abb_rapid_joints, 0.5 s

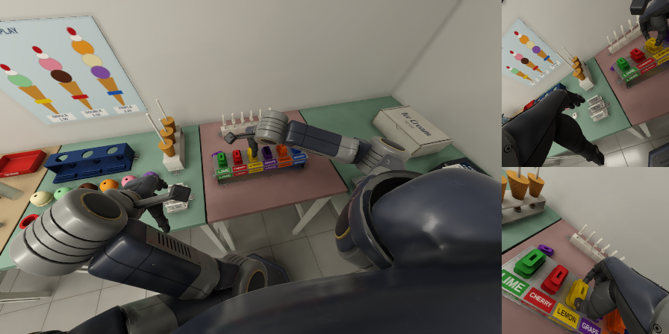R joints 53 67 -86 114 37 -85 63, 488 -181 940, 2 1 -100, 99 -11 2, 18, tips 16 23 124, 15 67 125, 7 44 63, -10 43 56, -22 42 51. L joints -77 50 49 142 -60 -115 -28, 327 117 1025, 0 0 -100, -100 0 0, 96, tips 15 12 123, 21 -106 124, 4 -106 125, -13 -107 122, -28 -104 102. Torso joints 570. Base. Camera 100 -27 1420, 54 -20 -82, -36 -93 0
T_ROB_R: MoveAbsJ [52.9,67.4,-85.9,114.3,36.9,-84.7,63.0], vmax, fine, tool0;
T_ROB_R: g_MoveTo 18.4;
T_ROB_R: Set_thumb [15.8,22.5,123.9];
T_ROB_R: Set_index [14.7,67.4,124.9];
T_ROB_R: Set_middle [6.6,44.4,63.0];
T_ROB_R: Set_ring [-10.2,43.5,55.6];
T_ROB_R: Set_little [-22.0,41.5,50.7];
T_ROB_L: MoveAbsJ [-77.4,49.7,48.5,141.8,-59.9,-115.3,-28.3], vmax, fine, tool0;
T_ROB_L: g_MoveTo 96.0;
T_ROB_L: Set_thumb [15.0,12.0,123.1];
T_ROB_L: Set_index [21.1,-105.7,124.2];
T_ROB_L: Set_middle [4.0,-106.2,125.3];
T_ROB_L: Set_ring [-12.6,-106.9,121.5];
T_ROB_L: Set_little [-28.2,-104.4,102.2];
Set_torso [569.8];
Set_base [0.0,0.0,0.0];

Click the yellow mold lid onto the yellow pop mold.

T_ROB_R: MoveAbsJ [52.8,67.5,-85.7,114.4,36.8,-84.8,63.0], vmax, fine, tool0;
T_ROB_R: g_MoveTo 20.8;
T_ROB_R: Set_thumb [15.6,20.1,124.1];
T_ROB_R: Set_index [14.6,69.7,125.0];
T_ROB_R: Set_middle [6.6,43.7,62.9];
T_ROB_R: Set_ring [-10.3,43.7,55.4];
T_ROB_R: Set_little [-21.3,40.7,51.4];
T_ROB_L: MoveAbsJ [-77.5,49.6,48.6,141.9,-59.8,-115.3,-28.2], vmax, fine, tool0;
